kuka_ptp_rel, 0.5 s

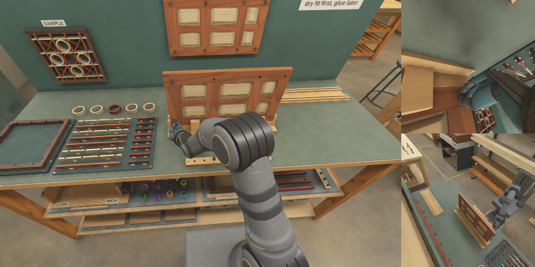R joints -22 32 2 114 -5 -32 -126, 586 207 922, 100 -3 0, 2 72 -70, 4, tips 12 30 104, 20 48 105, 5 46 106. Torso joints 522. Base. Head -5 48. Camera 18 152 1493, 67 -6 -74, -9 -100 0

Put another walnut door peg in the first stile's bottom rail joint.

PTP_REL {A1 1.94, A2 1.13, A3 1.29, A4 -0.40, A5 -2.40, A6 -2.74, A7 3.81}
GRIP(0.0)
SET_thumb({thumb_x 1.1, thumb_y 5.0, thumb_z -2.2})
SET_index({index_x -0.8, index_y -3.4, index_z -1.8})
SET_middle({middle_x -0.6, middle_y -2.9, middle_z -1.5})
